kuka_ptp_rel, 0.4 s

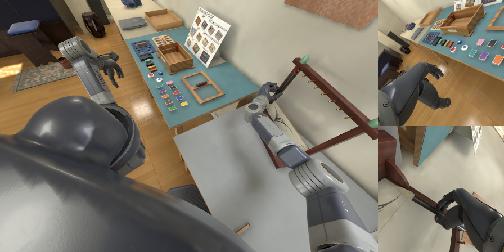R joints -1 60 -76 44 -39 -55 17, 761 -69 220, 69 -72 -1, 72 69 2, 12, tips 15 33 124, 24 60 125, 7 60 125, -10 42 58, -22 42 52. L joints 69 50 -4 81 20 -97 -21, 353 661 243, -1 -1 -100, -81 -59 1, 62, tips 15 -8 124, 24 -85 126, 7 -85 126, -10 -40 66, -22 -39 60. Torso joints 568. Base. Head 34 57. Camera 92 41 675, 45 30 -84, 55 -83 0

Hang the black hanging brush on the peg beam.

R: PTP_REL {A1 -0.75, A2 0.79, A3 0.50, A4 -2.62, A5 0.32, A6 0.81, A7 0.11}
R: GRIP(0.0)
L: GRIP(62.1)
